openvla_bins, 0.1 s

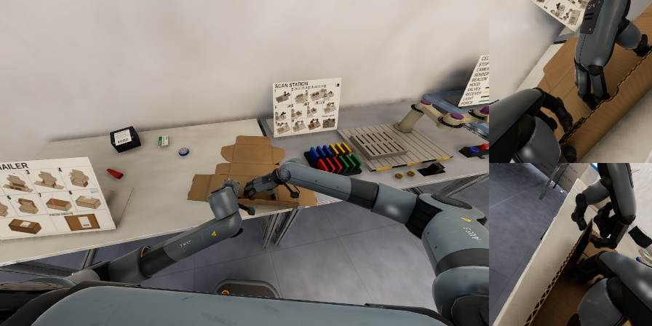R 69 150 727, -4 63 77, -100 -3 -3, 96, tips 16 -15 121, 29 106 123, 6 108 125, -18 107 121. L -53 149 674, -13 61 78, -15 77 -62, 6, tips 16 -31 107, 25 -60 109, 6 -45 63, -14 -43 56. Base. Head 4 50. Camera 666, 0 -65 -76

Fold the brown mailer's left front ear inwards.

128 128 128 128 128 128 242 128 128 128 128 128 128 128 127 128 128 128 128 126 127 128 130 128 128 36 129 133 128 129 123 128 128 128 130 128 128 130 128 128 128 128 128
